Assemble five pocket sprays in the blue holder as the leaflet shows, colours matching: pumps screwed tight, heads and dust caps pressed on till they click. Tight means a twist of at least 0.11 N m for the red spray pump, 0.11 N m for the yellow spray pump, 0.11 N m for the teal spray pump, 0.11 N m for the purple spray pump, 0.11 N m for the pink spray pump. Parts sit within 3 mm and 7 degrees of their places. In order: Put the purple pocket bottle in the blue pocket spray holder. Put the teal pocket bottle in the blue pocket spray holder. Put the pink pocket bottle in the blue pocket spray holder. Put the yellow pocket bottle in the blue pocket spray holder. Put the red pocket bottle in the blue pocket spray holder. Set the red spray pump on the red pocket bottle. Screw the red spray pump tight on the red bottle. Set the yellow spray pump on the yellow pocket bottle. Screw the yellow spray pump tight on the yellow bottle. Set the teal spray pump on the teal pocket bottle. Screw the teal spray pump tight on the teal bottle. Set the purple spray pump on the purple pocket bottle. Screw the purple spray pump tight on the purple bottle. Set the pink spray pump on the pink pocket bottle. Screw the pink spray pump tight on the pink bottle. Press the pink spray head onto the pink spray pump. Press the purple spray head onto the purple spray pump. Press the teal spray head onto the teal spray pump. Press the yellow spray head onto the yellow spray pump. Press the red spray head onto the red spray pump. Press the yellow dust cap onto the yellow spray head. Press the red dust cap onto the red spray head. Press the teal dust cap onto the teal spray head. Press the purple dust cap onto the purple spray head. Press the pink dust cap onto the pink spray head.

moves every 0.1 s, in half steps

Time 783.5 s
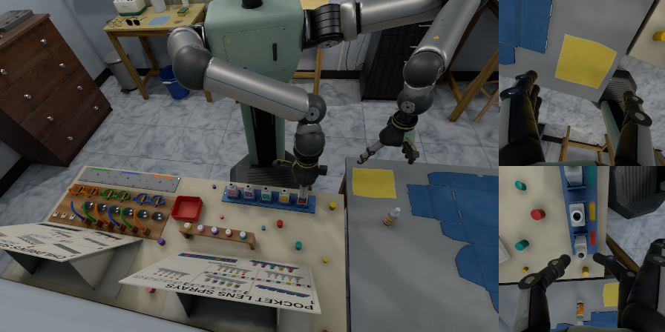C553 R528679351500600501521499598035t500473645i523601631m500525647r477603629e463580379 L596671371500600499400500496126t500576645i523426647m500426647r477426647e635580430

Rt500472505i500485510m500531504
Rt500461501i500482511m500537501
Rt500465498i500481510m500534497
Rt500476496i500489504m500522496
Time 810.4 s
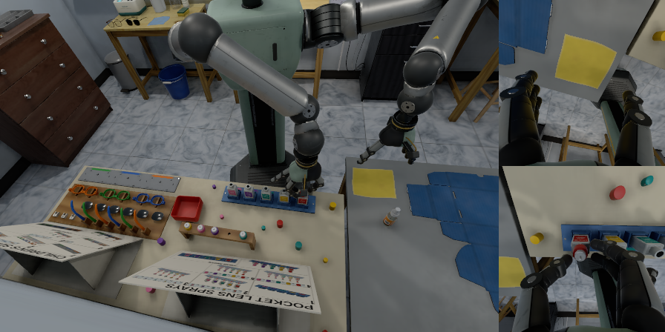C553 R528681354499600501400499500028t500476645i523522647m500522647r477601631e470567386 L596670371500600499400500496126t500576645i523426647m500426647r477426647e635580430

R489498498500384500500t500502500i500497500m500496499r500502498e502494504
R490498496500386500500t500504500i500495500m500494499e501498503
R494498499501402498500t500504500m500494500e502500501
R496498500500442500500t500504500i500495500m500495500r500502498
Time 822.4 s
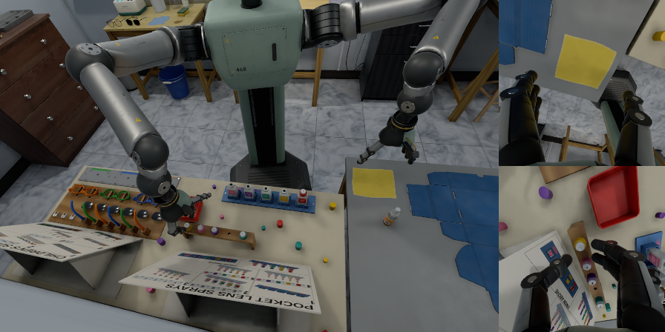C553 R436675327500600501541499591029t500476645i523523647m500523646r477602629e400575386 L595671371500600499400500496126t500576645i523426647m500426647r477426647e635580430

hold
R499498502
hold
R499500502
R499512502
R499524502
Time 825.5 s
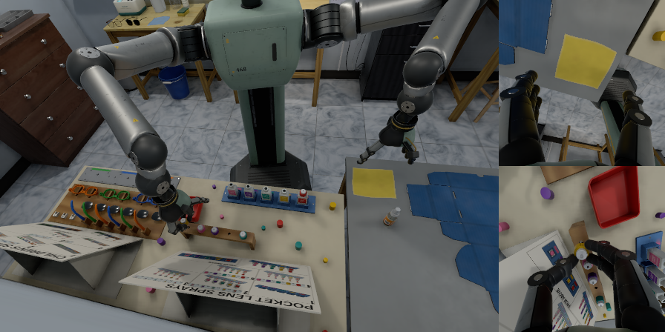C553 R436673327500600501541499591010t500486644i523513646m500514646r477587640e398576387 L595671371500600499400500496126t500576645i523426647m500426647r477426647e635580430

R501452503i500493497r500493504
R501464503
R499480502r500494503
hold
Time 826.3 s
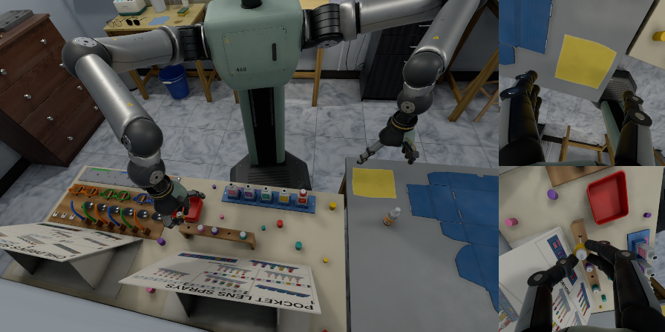C553 R437663327500600501537499593010t500486644i523513646m500514646r477579645e399572388 L595671371500600499400500496126t500576645i523426647m500426647r477426647e635580430

R541472518500460500500e523474500
R560472525500442500500e532470498
R569476529500430500500e536472494
R569482529503422499500e539474494
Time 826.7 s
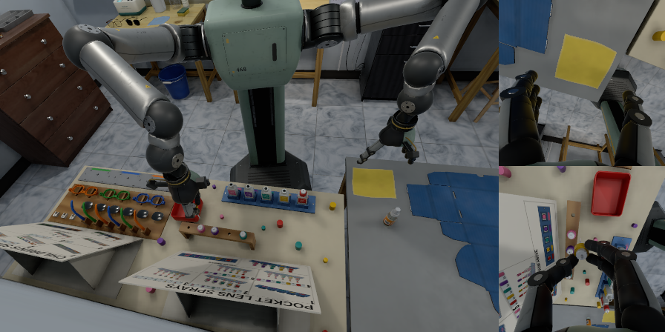C553 R450658332499600501493499600010t500486644i523513646m500514646r477578645e404566388 L596670371500600499400500496126t500576645i523426647m500426647r477426647e635580430

R566490527503420499500e542478493
R564494526501418498500e542480493
R561494526501418498500
R559496527502416501500
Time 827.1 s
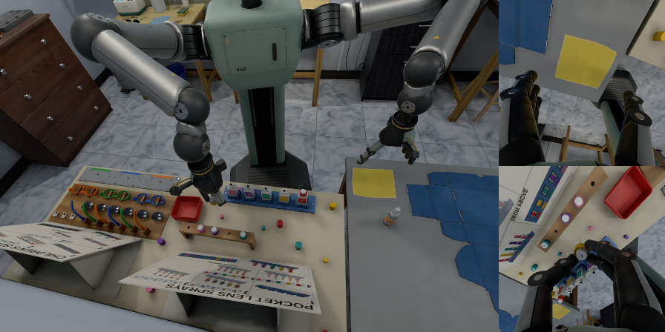C553 R464657338499600502437498577010t500486644i523513646m500514646r477578645e413561387 L596671371500600499400500496126t500576645i523426647m500426647r477426647e635580430

R557498526500416500500
R557498526500418500500
R557500526500418500500
R558500524500418500500
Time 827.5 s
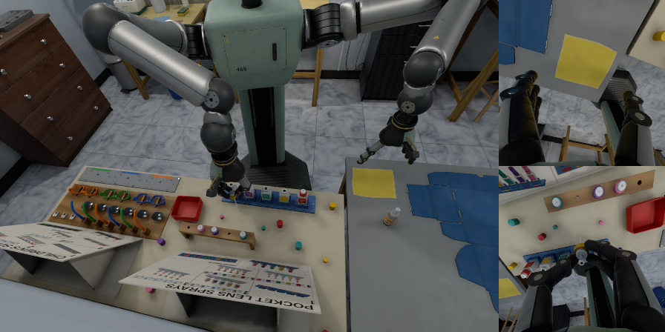C553 R477657343497600501403497526010t500486644i523513646m500514646r477578645e422557387 L596671371500600499400500496126t500576645i523426647m500426647r477426647e635580430

R560500525500418500500e556480504
R561502526500418500500
R565504529500420500500
R568506531500420500500
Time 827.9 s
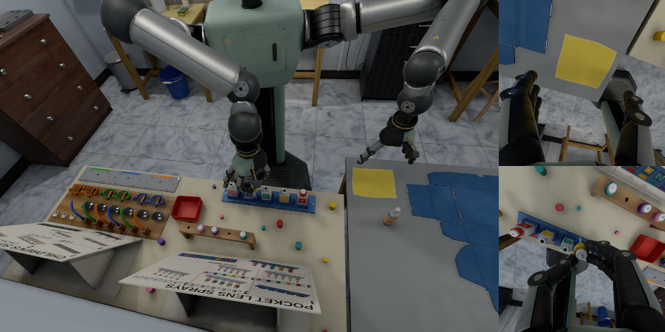C553 R491658348496600500406497465010t500486644i523513646m500514646r477578645e434553388 L596671371500600499400500496126t500576645i523426647m500426647r477426647e635580430

R573508531500426500500
R573510531498434499500
R567512528498454499500
R557512526498476499500
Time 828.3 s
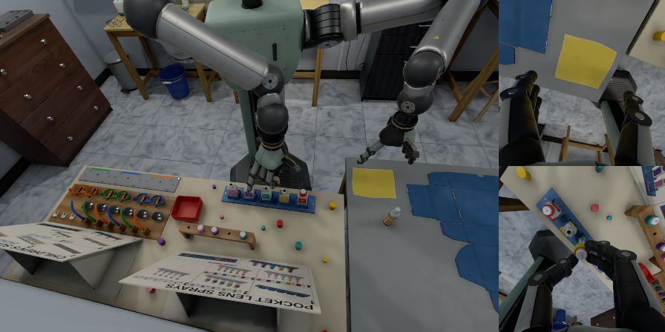C553 R506661354497600498429496430010t500486644i523513646m500514646r477578645e446552389 L596671371500600499400500496126t500576645i523426647m500426647r477426647e635580430

R539512517
R521508511
R507504507500500500500
hold
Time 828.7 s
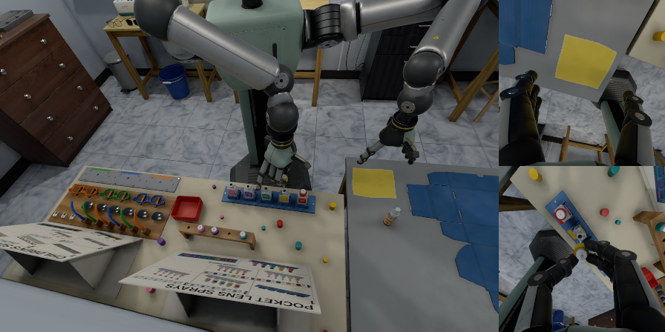C553 R511663356497600497430496429010t500486644i523513646m500514646r477578645e451553389 L595671371500600499400500496126t500576645i523426647m500426647r477426647e635580430

hold
hold
R499502502
R499508502
R499514502
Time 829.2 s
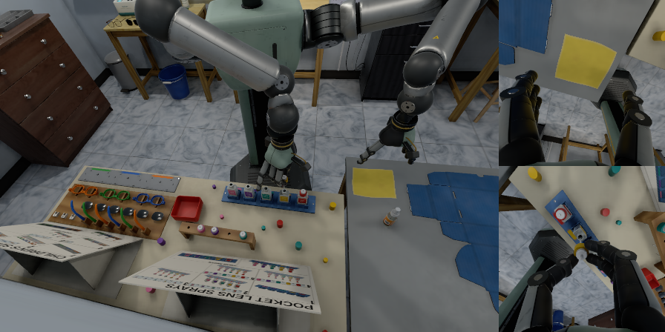C553 R511664356497600497430496429010t500486644i523513646m500514646r477578645e452554388 L596671371500600499400500496126t500576645i523426647m500426647r477426647e635580430

R497518501
R497526501
R499536502
R499542502
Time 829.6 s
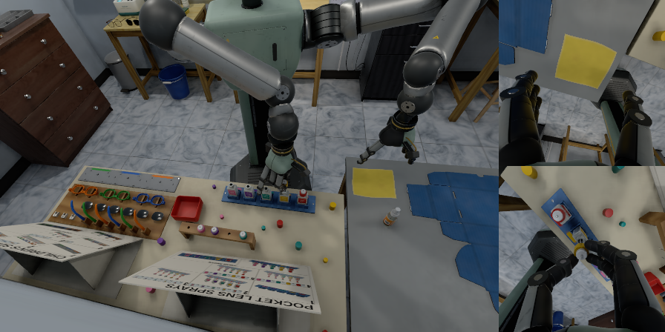C553 R511671356497600497430496429010t500486644i523513646m500514646r477578645e453558386 L596671371500600499400500496126t500576645i523426647m500426647r477426647e635580430

R497540501
R498534503
R499524502
R499514502
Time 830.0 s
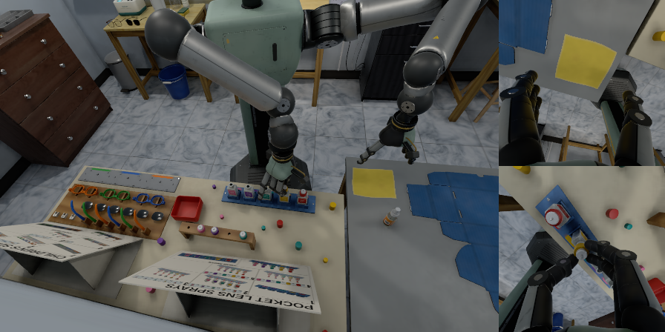C553 R511678356497600498430496429010t500486644i523513646m500514646r477578645e454562384 L596671371500600499400500496126t500576645i523426647m500426647r477426647e635580430

R497506501
hold
hold
R498498503t500506498i500492497m500495498r500499500
hold
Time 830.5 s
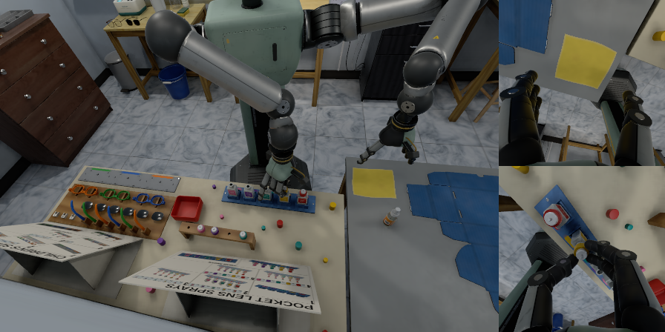C553 R511678356497600497430496429010t500486644i523513646m500514646r477578645e454563383 L596671371500600499400500496126t500576645i523426647m500426647r477426647e635580430

hold
R499504502
R498510503499508502500
R501508506499550502500
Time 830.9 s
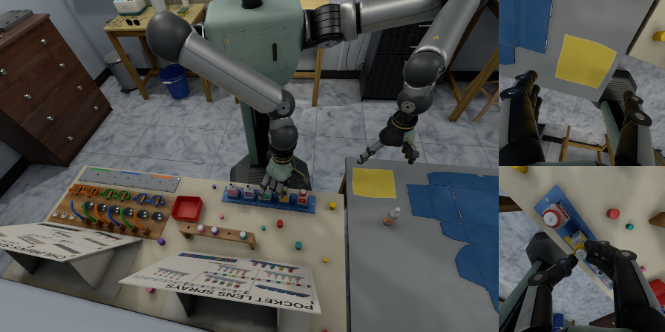C553 R511679356496600497429495430011t500485644i523513646m500513646r477577645e455564383 L596671371500600499400500496126t500576645i523426647m500426647r477426647e635580430

R507502507500594500500
R510500504500616500500
R511500502500622500500
R509500501500620500500e500534486
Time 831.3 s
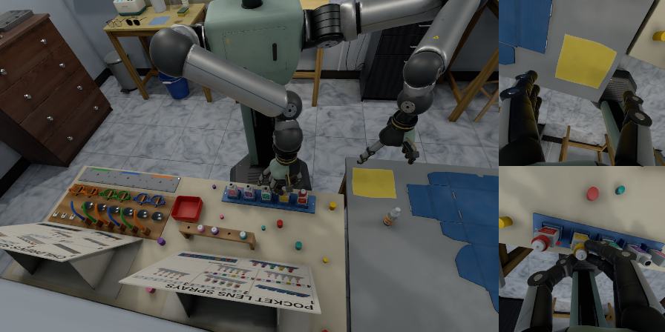C553 R513680357495600501400495501010t500485644i523513646m500513646r477577645e454571380 L596671371500600499400500496126t500576645i523426647m500426647r477426647e635580430

R508500498500620500500
R508500495500618500500
R504500493500620500500
R501500491500620500500
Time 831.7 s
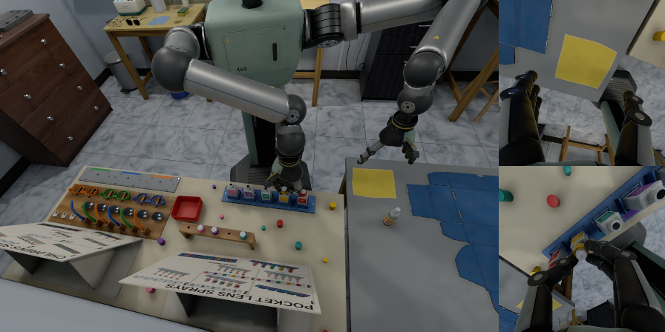C553 R515680356497600505438495578010t500485644i523513646m500513646r477577645e452579376 L596671371500600499400500496126t500576645i523426647m500426647r477426647e635580430

R501500491499622502500e494520494
R498500492500622500500e492516495
R495500492500620500500
R493500493500618500500e484514495
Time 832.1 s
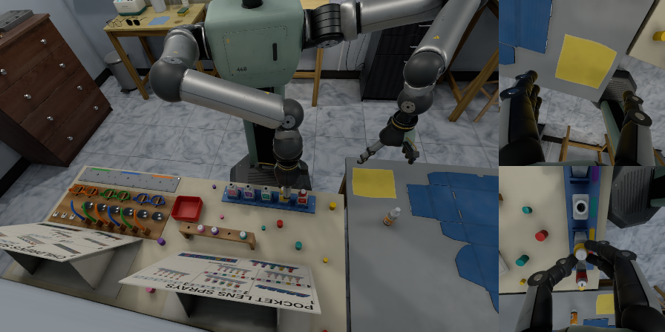C553 R515680354501600505524495597010t500485644i523513646m500513645r477577645e448584375 L596671372500600499400500496126t500576645i523426647m500426647r477426647e635580430

R493500493500614500500e488508497
R492500495500614500500
R489500498500614500500e484518495
R488500500500614500500e485508498
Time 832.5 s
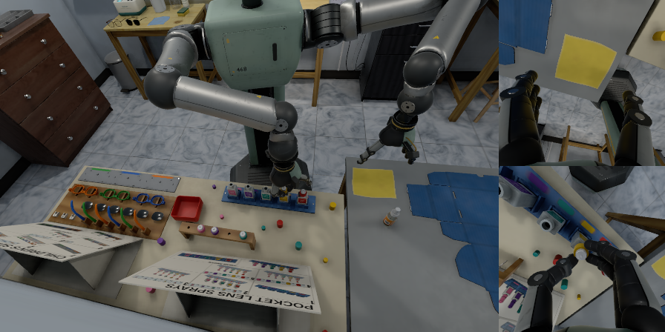C553 R514680352504600503589495546010t500485644i523513646m500513645r477577645e444587374 L596671371500600499400500496126t500576645i523426647m500426647r477426647e635580430

R488500500500618500500e483516497
R488500504500618500500e485510498
R488500504500616500500e493496500
R490500508500616500500e499490502
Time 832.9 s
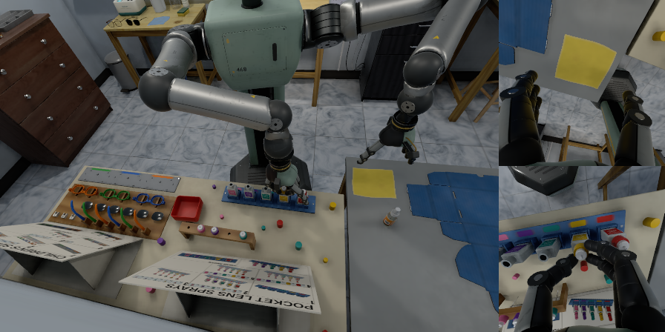C553 R512680352504600499592496461010t500485644i523513646m500513645r477577645e441588373 L595671371500600499400500496126t500576645i523426647m500426647r477426647e635580430

R492500509500614500500t500507498i500493498m500496499e498504499
R493500507498582499500t500503499i500497499m500498500e498506499
Rt500499500i500500499m500501500e502496501
R500498500500476500500i500501500e511478505
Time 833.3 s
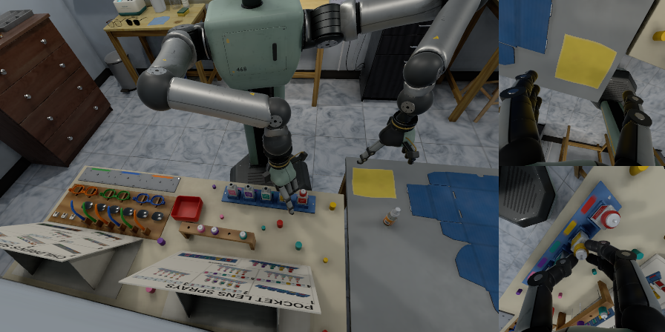C553 R511680353503600496555495417011t500485645i523513646m500514646r477577645e440587373 L596671371500600499400500496126t500576645i523426647m500426647r477426647e635580430

R504498498502422501500t500499500
R507498497502392501500t500499500i500501500m500501500e524470508
R509498496501382503500t500498500i500501500m500502500
R510498499501384503500t500494500i500506500m500506500r500503499
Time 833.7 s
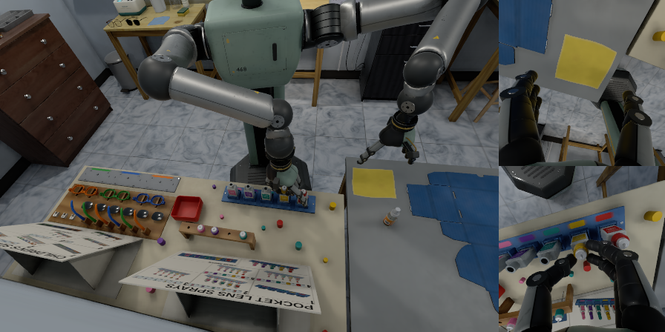C553 R512680352503600500596497473015t500483645i523515646m500515646r477577645e444580375 L596671371500600499400500496126t500576645i523426647m500426647r477426647e635580430

R510498504499384502500t500494500i500506500m500506501r500514493
R507496504499386502500t500495500m500505501r500517491
R505498508499384502500i500503500r500515490
R506498509499382502500r500510492
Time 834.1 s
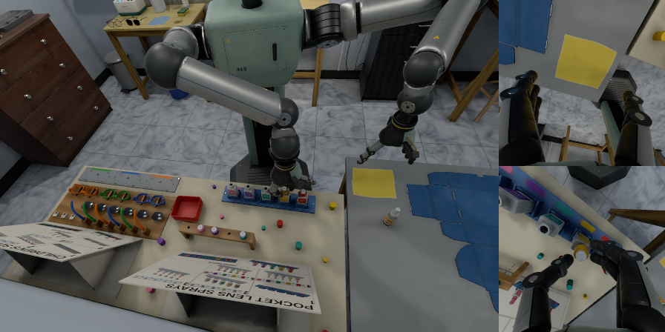C553 R514680353501600502583498556026t500477645i523521646m500521646r477595636e450575377 L596671371500600499400500496126t500576645i523426647m500426647r477426647e635580430

R504498509497382501500t500499500m500501500r500504496e529466518
R501498513497380501500r500505496e528464520
R499498513498378499500e523466519
R498498511498382499500e522468518
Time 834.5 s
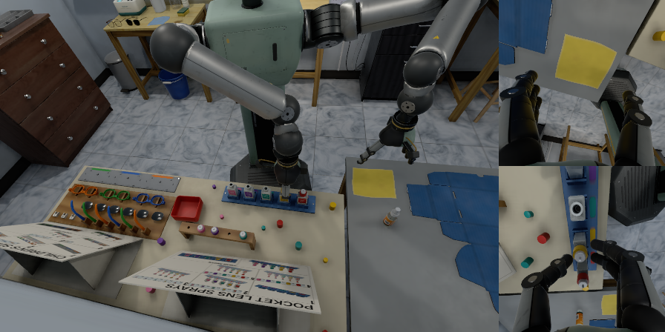C553 R515680355500600501508499600027t500477645i523522646m500522647r477597634e455567382 L596671371500600499400500496126t500576645i523426647m500426647r477426647e635580430

R495498508500380500500r500504497e522468521
R494498510500380500500r500504496e522470521
R493498507500382500500r500504496e520474522
R491498506498386499500r500503497e515480517
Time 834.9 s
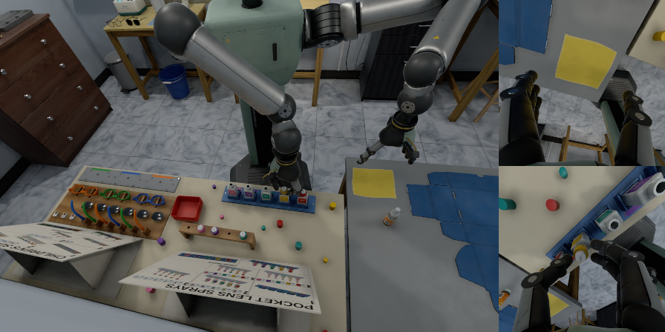C553 R514680356500600501428499570028t500477645i523522646m500522647r477601631e460560386 L596671371500600499400500496126t500576645i523426647m500426647r477426647e635580430

R490498505498384499500e505490508
R489498503500386500500e504492505
R490498501500386500500e503496502
R491498499500386500500t500503500i500498500m500498500e502498501
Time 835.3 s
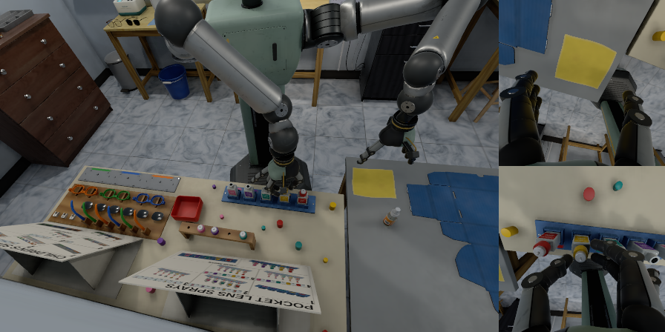C553 R512680356500600500400500491028t500477645i523522646m500522647r477602629e460557388 L595671371500600499400500496126t500576645i523426647m500426647r477426647e635580430

R491498499500386500500t500505500i500495500m500495500e498502499
R492498497500396500500t500505500e503498502
R494498499500438500500t500505500i500495500m500495500
R497498501500478500500t500505500i500495500m500495500
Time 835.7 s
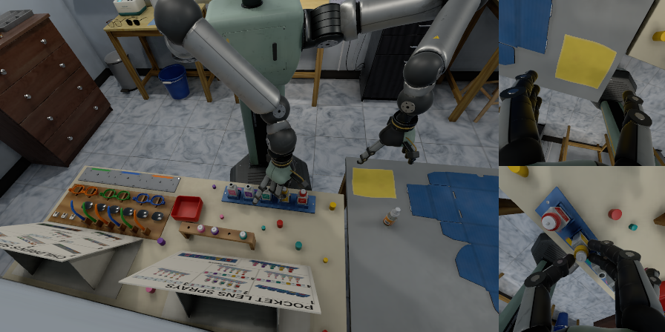C553 R511680356500600501429500429018t500481645i523517646m500517647r477602629e461557389 L596671371500600499400500496126t500576645i523426647m500426647r477426647e635580430

Rt500505500i500495500m500495500
Rt500500499i500495500m500500499
R499498502500512500500t500499499i500495500m500500499e491512492
R501500503500556500500i500495500e464540468
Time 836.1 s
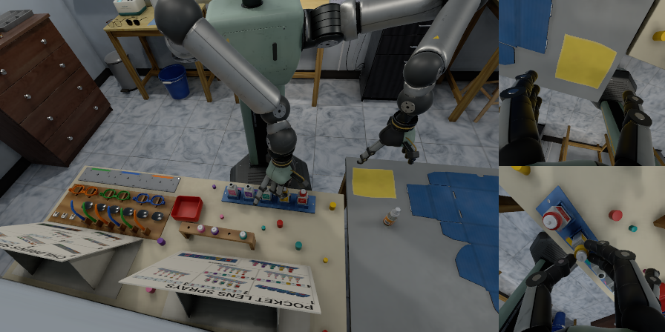C553 R511680356500600501428500431017t500482645i523512647m500517647r477602629e460557388 L596671371500600499400500496126t500576645i523426647m500426647r477426647e635580430

R501500506500598500500t500502500i500499500m500499500
R501500506500616500500t500506499i500499499m500497499r500498502
R506498506500618500500t500509497i500498498m500494498r500495504
R508498503500620500500t500509497i500495498m500493498r500494505
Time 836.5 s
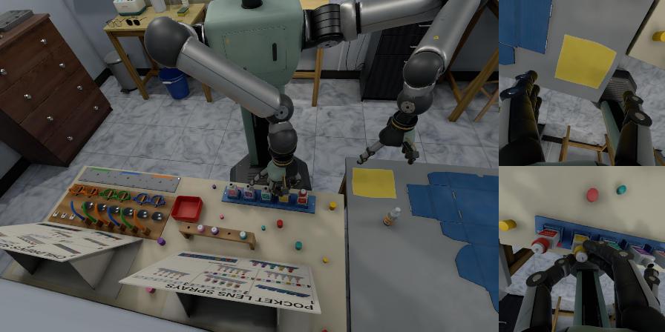C553 R512680356500600501400500504015t500484645i523511646m500516646r477601631e453566381 L595671371500600499400500496126t500576645i523426647m500426647r477426647e635580430

R507500500500618500500i500495498r500494505
R506500499500620500500i500494498m500493498r500494505
R504498498499620502500r500493505
R505498496499618502500i500495498r500493505
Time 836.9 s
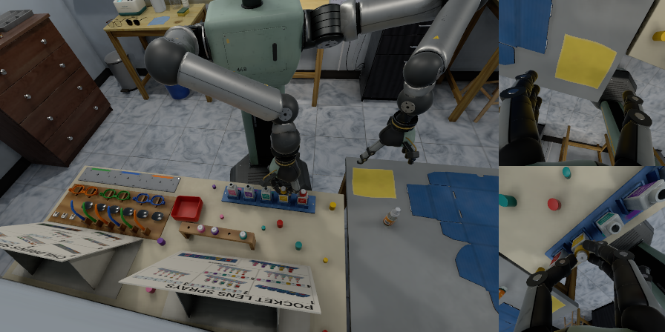C553 R514680356500600501441499580014t500484644i523510646m500516646r477593637e450574378 L596671371500600499400500496126t500576645i523426647m500426647r477426647e635580430

R503500495500620500500r500493504e502532489
R500500493500620500500r500493504e500524493
R497498493500622500500r500493504
R497498493500620500500r500493504
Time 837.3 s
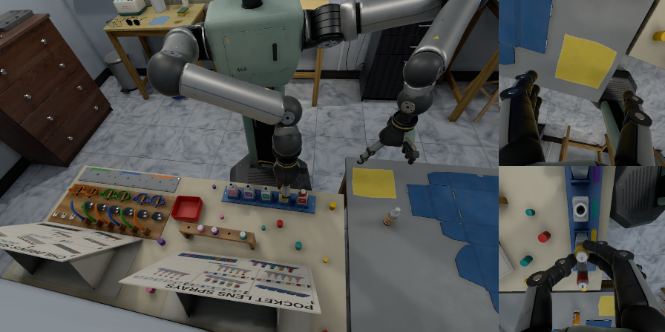C553 R515680354500600501526499597014t500484644i523510646m500516646r477585642e449581376 L596671371500600499400500496126t500576645i523426647m500426647r477426647e635580430

R494500494500620500500e500514496
R493500496500620500500e501506498
R492498497500618500500e497508498
R491498499500620500500e498504499
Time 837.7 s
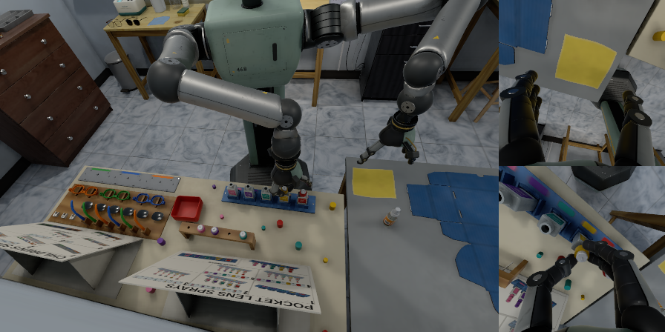C553 R514680353500600501586499551014t500484644i523510646m500516646r477580644e448583375 L596671371500600499400500496126t500576645i523426647m500426647r477426647e635580430

R489498498500620500500e497506498
R490498501500618500500e494504499
R491498504500616500500e494506499
R490498505499614502500e496502500
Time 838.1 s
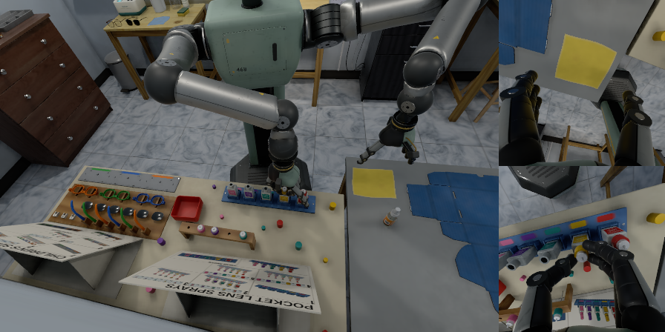C553 R512680352500600501589500454014t500484644i523510646m500515646r477580645e446584374 L596671371500600499400500496126t500576645i523426647m500426647r477426647e635580430

R491500506500606500500t500506498i500496498m500494498r500499500e494504499
R494498506500570500500t500502499i500499499m500498499e496500500
R496498502500518500500t500499500i500501500m500501500r500501500e505488503
R500498500500458500500r500501500e518470509
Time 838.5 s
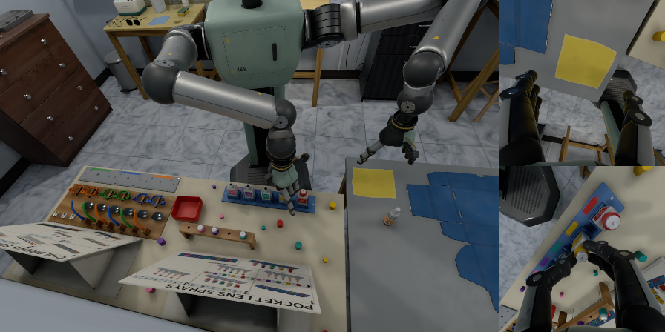C553 R511680353500600501556501417015t500484645i523511646m500516646r477579645e445583375 L595671371500600499400500496126t500576645i523426647m500426647r477426647e635580430

R506498499500412500500t500499500i500501500m500501500
R507498500500386500500t500499500i500501500m500501500
R507498500500382500500t500498500i500502500m500503500
R506498501498382499500t500493500i500508500m500506500r500506496
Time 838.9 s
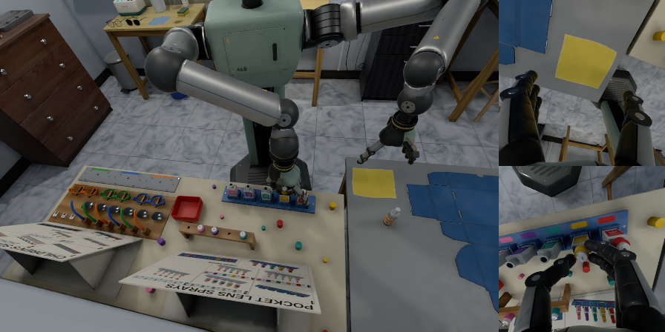C553 R513680352499600501598501478019t500482645i523513646m500518647r477580645e449577377 L596671371500600499400500496126t500576645i523426647m500426647r477426647e635580430

R507498504499380497500i500509500r500512493
R506498506500378500500t500496500m500503500r500517489e524470515
R506498506500380500500m500501500r500513491e531466519
R505498508500378500500m500499500r500510492e528466520
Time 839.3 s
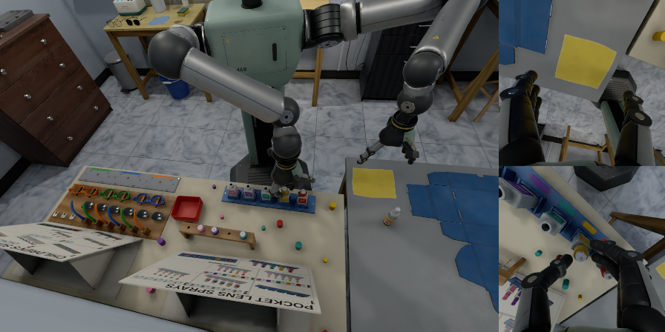C553 R514680353500600501577500563029t500476645i523521646m500523647r477595635e454570380 L595671371500600499400500496126t500576645i523426647m500426647r477426647e635580430

R501498510500380500500r500507494e524470518
R500498512500382500500e523470519
R498498511500382500500e524470522
R496498510501382498500e519476519
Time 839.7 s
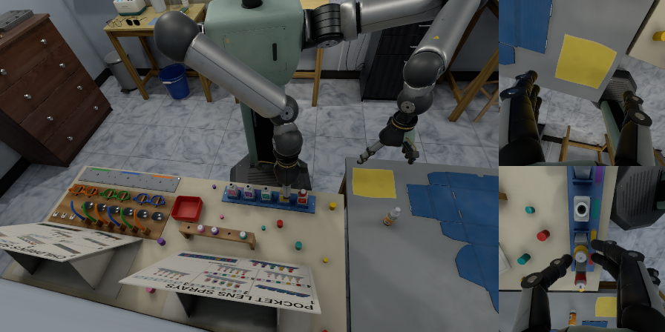C553 R515680355499600501499499600028t500476645i523522646m500522647r477602630e459563384 L596671371500600499400500496126t500576645i523426647m500426647r477426647e635580430

R496498510501384498500e506492506
R493498507498386499500e504492505
R491498506498386499500e502494504
R491498506500386500500e505492508
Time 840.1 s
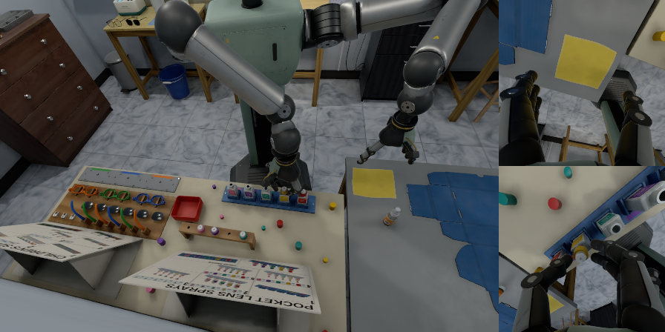C553 R514680356500600500424499565028t500476645i523522646m500522647r477602629e460560386 L596671371500600499400500496126t500576645i523426647m500426647r477426647e635580430

R491498506500386500500e504494505
R489498503500388500500e504492505
R490498501500384500500e502494504
R491500499500386500500t500503500i500497500m500497500e504496505
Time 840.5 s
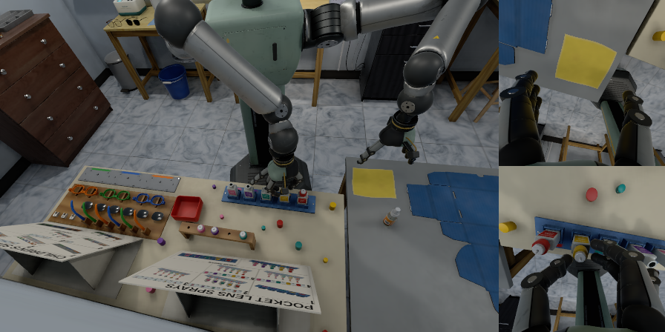C553 R512680356499600501401500484028t500476645i523522646m500522647r477602629e460558388 L596671371500600499400500496126t500576645i523426647m500426647r477426647e635580430

R492498497501388498500t500505500i500495500m500495500e502500501
R492498497501406498500m500495500e496504495
R494498499498452499500t500505500i500495500m500495500e494506494
R497498501498486499500t500505500i500495500m500495500
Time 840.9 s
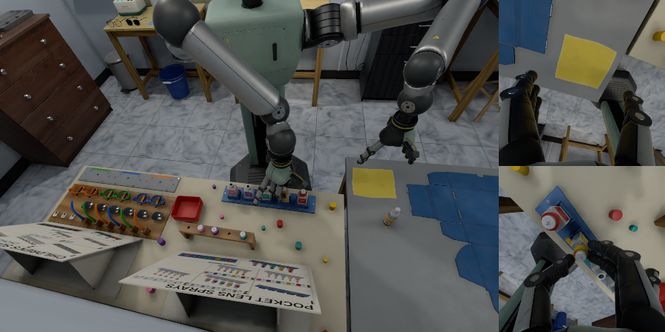C553 R511680355500600501430500429018t500481645i523517646m500517647r477602629e459558388 L596671371500600499400500496126t500576645i523426647m500426647r477426647e635580430

Rt500505500i500495500m500495500
Rt500499500i500495500m500499500
R501500503500516500500t500499500i500495500e493516489
R503500507500560500500t500502499i500499500m500498499e467544465
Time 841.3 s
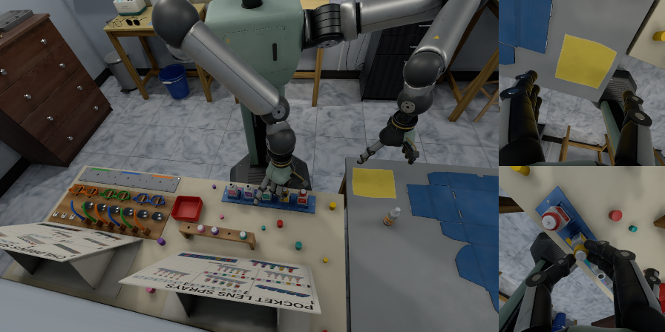C553 R511680356500600501427501432016t500481645i523512647m500515647r477602629e458559387 L596671372500600499400500496126t500576645i523426647m500426647r477426647e635580430

R503500507500600500500t500507498i500499499m500496499r500499501
R501500506502618501500t500510497i500498498m500493498r500495504
R504498505502620501500t500510497i500496498m500492498r500494505
R508498503499622502500i500495498m500492497r500494505
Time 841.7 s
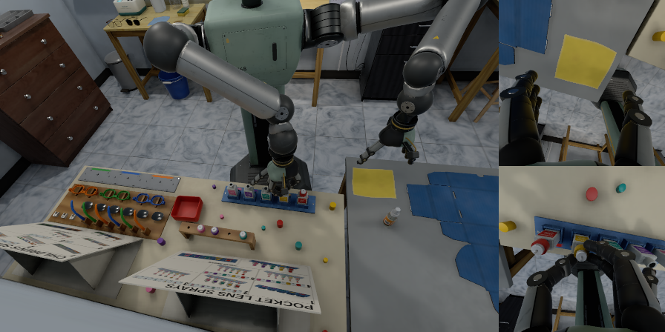C553 R513680356500600501400500506012t500485645i523512646m500514647r477598632e452568380 L595671371500600499400500496126t500576645i523426647m500426647r477426647e635580430

R507498500499620502500r500494505
R507500500500620500500t500507497r500493505
R505500496500620500500r500493504
R503500495500620500500r500493504e499532490
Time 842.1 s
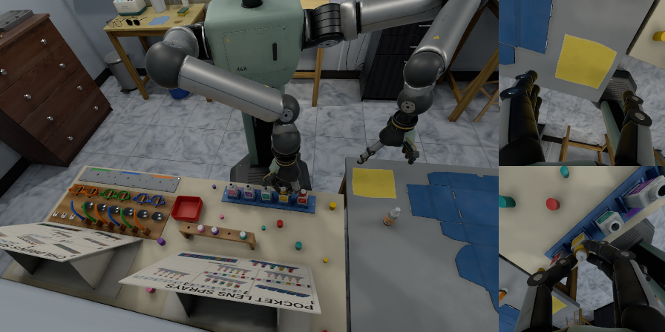C553 R514681356500600501442499582012t500485645i523512646m500514647r477590638e450576377 L596671371500600499400500496126t500576645i523426647m500426647r477426647e635580430

R501498494500620500500r500493504
R500498496500620500500r500493504e500526493
R499498494499618502500r500493504
R497498493499618502500r500493503e502514497
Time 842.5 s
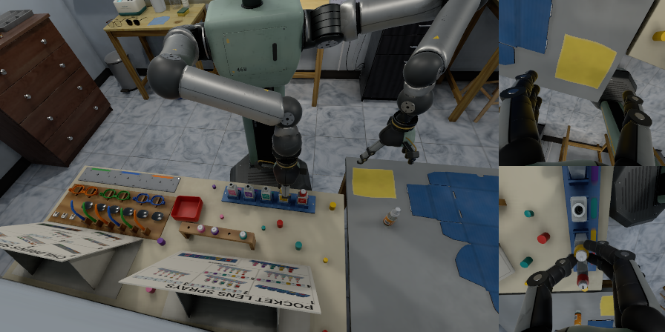C553 R515680354500600501528499596012t500485645i523511646m500514647r477583643e449582375 L596671371500600499400500496126t500576645i523426647m500426647r477426647e635580430

R494500494500620500500e499512497
R493498496500622500500e497508498
R492498497500620500500e500500500
R490498496500618500500e494504499
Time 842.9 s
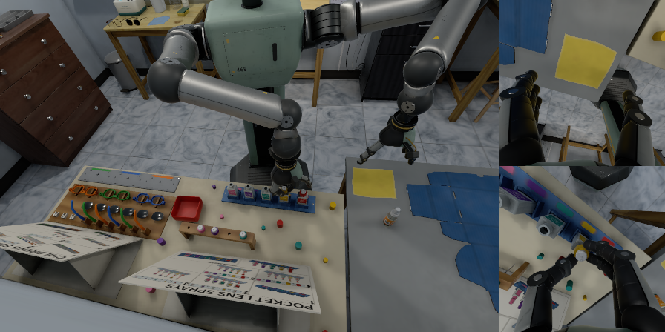C553 R514681353500600501593500537012t500485645i523511646m500514647r477578645e448583375 L596671371500600499400500496126t500576645i523426647m500426647r477426647e635580430

R488498500500618500500e494504499
R489500503500618500500e492508497
R491500504500618500500e496500500
R491498506500618500500e495510497
